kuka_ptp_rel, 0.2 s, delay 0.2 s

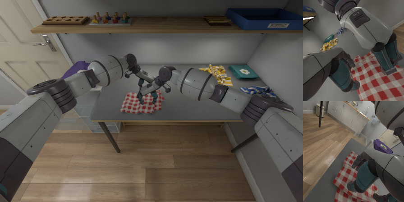R joints 77 30 -75 84 90 -58 -45, 701 24 869, 0 0 -100, 2 100 0, 54, tips 21 20 153, 30 95 155, 6 95 155. L joints 85 22 -78 57 106 -64 -67, 820 29 870, -1 0 -100, 1 100 0, 54, tips 22 -21 153, 30 -95 154, 6 -95 154. Torso joints 523. Base. Head 0 49. Camera 162 0 1495, 66 0 -75, 0 -100 0

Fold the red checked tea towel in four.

R: PTP_REL {A1 -0.49, A2 2.63, A3 0.13, A4 3.77, A5 -3.76, A6 2.83, A7 7.67}
L: PTP_REL {A1 -0.64, A2 4.75, A3 0.07, A4 6.36, A5 -2.39, A6 4.06, A7 7.40}
L: GRIP(54.7)
